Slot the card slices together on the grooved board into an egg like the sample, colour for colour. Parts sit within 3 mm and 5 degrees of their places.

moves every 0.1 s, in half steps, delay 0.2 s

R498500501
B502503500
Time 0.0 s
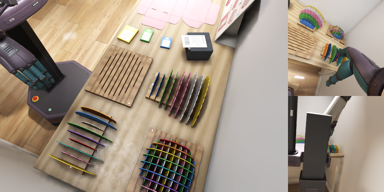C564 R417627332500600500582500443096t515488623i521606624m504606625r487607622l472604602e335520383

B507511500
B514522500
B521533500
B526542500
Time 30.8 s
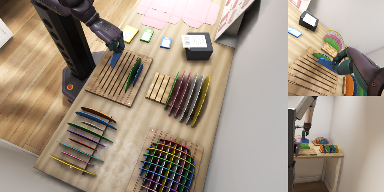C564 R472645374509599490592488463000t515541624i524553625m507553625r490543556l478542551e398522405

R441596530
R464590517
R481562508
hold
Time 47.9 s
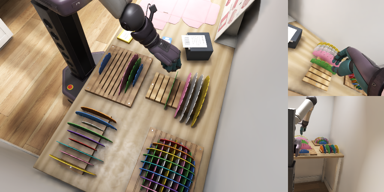C564 R531646350512599496592487464009t515535625i524559625m507558625r490540566l479539560e439540382

R507576496
R499556498
R496536502
R496520502
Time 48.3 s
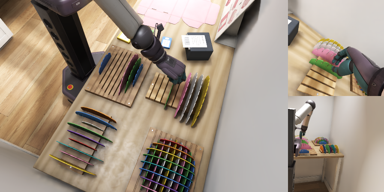C564 R536662348513599495592487464009t515535625i524559625m507558625r490540566l479539560e447549378

hold
hold
hold
hold
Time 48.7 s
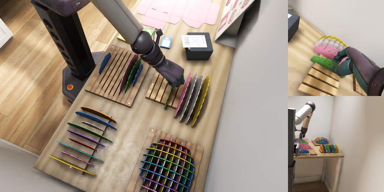C564 R535665348513599495592486464009t515535625i524559625m507558625r490540566l479539560e448551377

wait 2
Rt500506500i500496501m500496501
hold
Rt500506500i500495500m500495500
Ri500496499m500498499
Rt501507497i499495498m499496498r500500499l500500499
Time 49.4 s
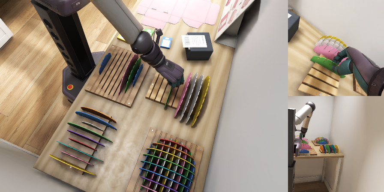C564 R535665348513599495592486464001t515539625i524556626m507555626r490540566l479539560e448551377

Rt501513495i498493497m499494497r500500497l500500497
Rt502517493i498492497m499492496l501500497
Rt502516494r500500497
Rr500500497l501501497
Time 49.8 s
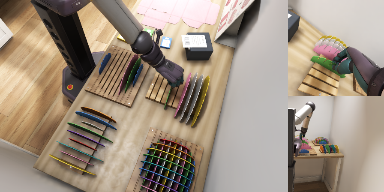C564 R535665348513599495592486464000t515541624i523553625m506554625r490540564l479539558e448551377

hold
R498492501r500500497
R498464501r500500497l500500498
R496430502
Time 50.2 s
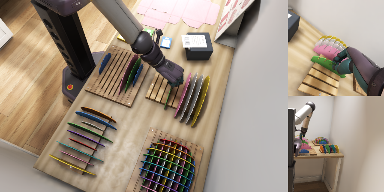C564 R535665348513599495592486464000t515541624i524553625m506553625r490540561l479540555e448551377

R487394505r500501497l500500498
R470376512
R446378523499500503500
R419392535r499501499l500501499
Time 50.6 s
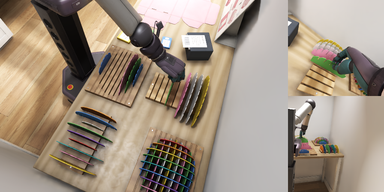C564 R534651349513599495592486464000t515541624i524553625m506553625r490540558l479540552e442542381

R397416545499500503500
R380438552499500503500
R370460555i498492497r500502499l500501499
R365476558499500503500
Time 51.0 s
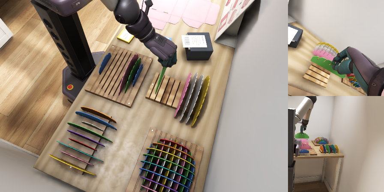C564 R519636355512599494592487463000t515541624i524553625m506553625r490541557l478541552e426529391

R363490559499500503500
R363500559499500503500
R363512559
R365522558499500503500
